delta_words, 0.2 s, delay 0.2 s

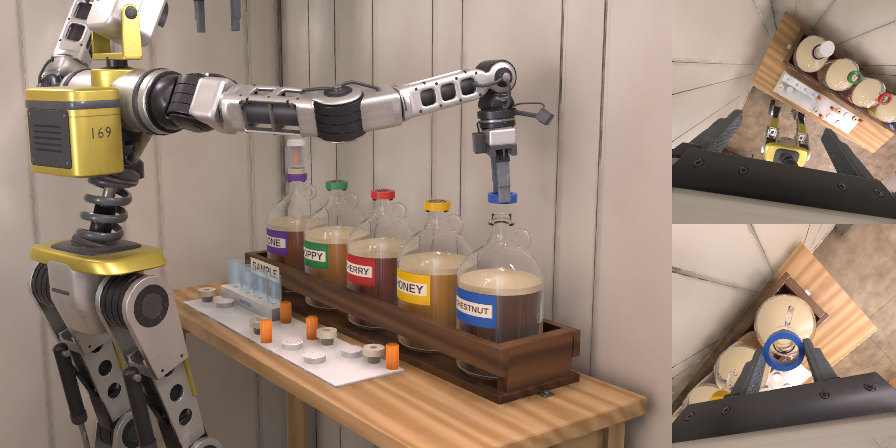R 298 241 1590, 8 100 0, -3 0 -100, 52. L -280 -82 2163, 0 100 0, 77 0 -64, 110. Base. Camera 589, 0 18 98, 100 1 0

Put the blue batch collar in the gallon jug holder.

R down 20 tipaway 0 close 10 L right 0 B500500500
